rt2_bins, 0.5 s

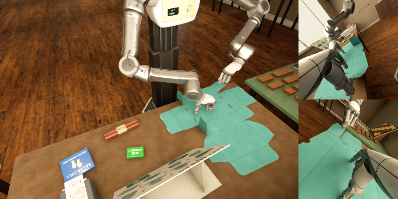R 539 -35 814, 1 0 -100, 9 100 0, 75, tips 9 -12 132, 17 112 134, 7 47 81, -11 43 72. L 422 172 852, 8 -24 -97, -29 92 -25, 20, tips 16 -26 121, 17 -78 123, 6 -47 80, -11 -44 72. Base. Camera 1080 -537 1595, -68 21 -70, 37 93 -8

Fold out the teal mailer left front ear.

0 128 128 128 128 128 128 106 128 128 128 128 128 128 128 128 128 128 128 128 125 114 144 96 118 129 223 128 129 129 128 128 128 128 128 128 128 128 128 128 128 128
